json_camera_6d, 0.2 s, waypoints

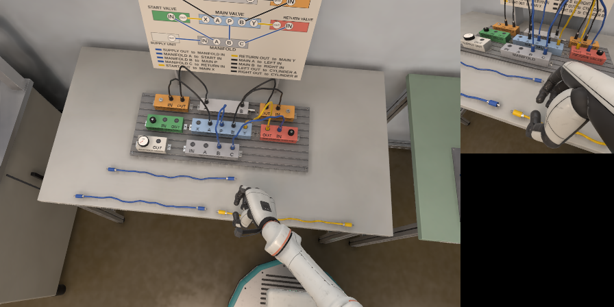R 17 195 1177, -48 30 82, 11 -91 40, 8, tips 25 46 154, 25 87 156, 9 61 105, -14 57 94, -31 56 84. Base. Camera 1230, 0 -32 -95
{"arm": {"position": [0.017, 0.195, 1.177], "rotation": [-0.869, -0.285, -0.404, 0.113, -0.911, 0.397], "gripper": 0.008, "thumb": [0.025, 0.046, 0.154], "index": [0.025, 0.087, 0.156], "middle": [0.009, 0.061, 0.105], "ring": [-0.014, 0.057, 0.094], "little": [-0.031, 0.056, 0.084]}, "base": [0.000, 0.000, 0.000]}

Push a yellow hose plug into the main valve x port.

{"arm": {"position": [0.021, 0.203, 1.184], "rotation": [-0.889, -0.264, -0.375, 0.117, -0.921, 0.372], "gripper": 0.007, "thumb": [0.025, 0.045, 0.154], "index": [0.025, 0.088, 0.156], "middle": [0.009, 0.062, 0.104], "ring": [-0.014, 0.058, 0.093], "little": [-0.030, 0.056, 0.084]}, "base": [0.000, 0.000, 0.000]}
